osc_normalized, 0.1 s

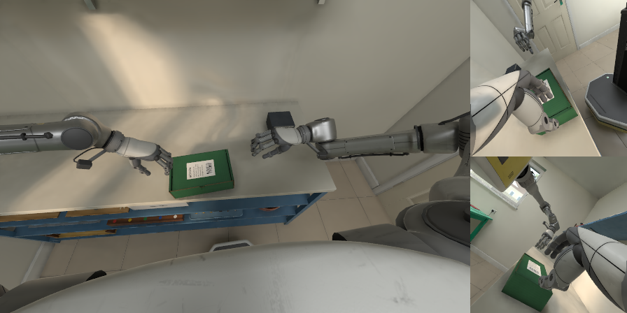R 450 -150 983, -3 71 -71, -3 71 71, 49, tips 13 18 134, 25 83 136, 6 84 135, -12 84 131. L 436 223 969, -10 -1 -100, -5 100 0, 48, tips 13 -19 135, 25 -83 136, 7 -83 136, -11 -83 131. Base. Head -8 56. Camera 125 -10 1478, 55 -8 -83, -14 -99 0

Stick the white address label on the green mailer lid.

[0.000, 0.000, 0.000, 0.000, 0.000, 0.000, 0.06, 0.000, 0.000, 0.000, 0.000, 0.000, 0.000, 0.000, 0.000, 0.000, 0.000, 0.000, 0.000, -0.029, 0.101, 0.025, 0.000, 0.000, 0.000, 0.05, 0.000, 0.000, 0.000, 0.000, 0.000, 0.000, 0.000, 0.000, 0.000, 0.000, 0.000, 0.000, 0.000, 0.000, 0.000, 0.000, 0.000]
